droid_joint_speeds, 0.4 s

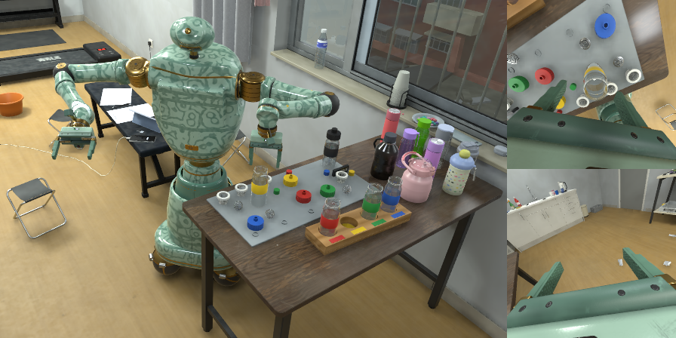R joints 70 83 -75 129 12 -36 -88, 558 -311 975, 92 25 -30, 26 -97 -1, 110. L joints 96 81 -75 131 135 -119 95, 380 349 952, 1 1 -100, 8 -100 -1, 88. Torso joints 246. Base. Camera 1811 528 1840, -83 -13 -54, -19 98 6

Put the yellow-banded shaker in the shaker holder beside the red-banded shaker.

[0.00, 0.00, 0.00, 0.00, 0.00, 0.00, 0.00, 0.00, 0.00, -0.03, 0.00, 0.04, 0.00, 0.00, 0.06, 0.20, 0.000, 0.000, 0.000, 0.000]
